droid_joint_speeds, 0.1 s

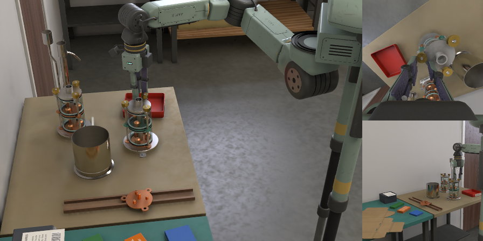R joints 53 100 -83 99 -78 95 54, 736 -26 170, -1 0 -100, 13 99 0, 25. Torso joints 580. Base. Camera 267 1300 1026, 20 -80 -57, -97 -24 0

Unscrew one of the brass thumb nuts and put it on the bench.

[0.14, 0.00, 0.03, 0.22, 0.02, -0.01, 0.08, 0.79, 0.000, 0.000, 0.000, 0.00]
